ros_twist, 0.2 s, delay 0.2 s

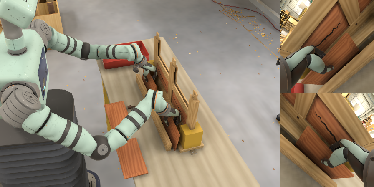R 594 -92 66, -6 -1 -100, 99 14 -6, 9, tips 13 28 104, 18 50 105, 3 49 106. L 549 223 68, -6 -1 -100, -99 -13 6, 9, tips 13 -28 104, 17 -50 105, 3 -50 105. Base. Camera 335 -989 1075, 10 74 -67, 99 -14 0

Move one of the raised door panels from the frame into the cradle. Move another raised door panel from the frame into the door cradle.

right_twist: {linear: {x: 0.002, y: -0.001, z: 0.006}, angular: {x: 0.07, y: -0.40, z: -0.01}}
right_gripper: {position: 0.015}
right_thumb: {thumb_x: 0.000, thumb_y: -0.011, thumb_z: 0.001}
right_index: {index_x: 0.000, index_y: 0.011, index_z: 0.000}
right_middle: {middle_x: 0.000, middle_y: 0.010, middle_z: 0.001}
left_twist: {linear: {x: 0.007, y: -0.002, z: 0.004}, angular: {x: 0.07, y: -0.42, z: -0.03}}
left_gripper: {position: 0.015}
left_thumb: {thumb_x: 0.000, thumb_y: 0.011, thumb_z: 0.001}
left_index: {index_x: 0.000, index_y: -0.010, index_z: 0.001}
left_middle: {middle_x: -0.001, middle_y: -0.012, middle_z: 0.001}
cmd_vel: {linear: {x: 0.000, y: 0.000}, angular: {z: 0.00}}
